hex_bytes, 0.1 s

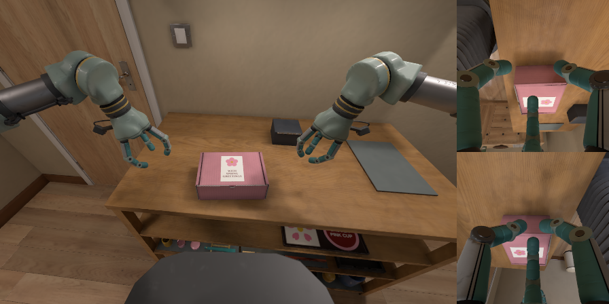R 237 360 388, -26 97 5, -49 -9 -87, 20, tips 0 -18 147, 16 9 147, -15 9 146. L -222 360 389, 25 97 4, -49 9 87, 63, tips 0 39 146, 34 -20 147, -34 -20 147. Base. Head 1 42. Camera 530, 0 67 74, 100 0 0

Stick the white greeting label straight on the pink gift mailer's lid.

done
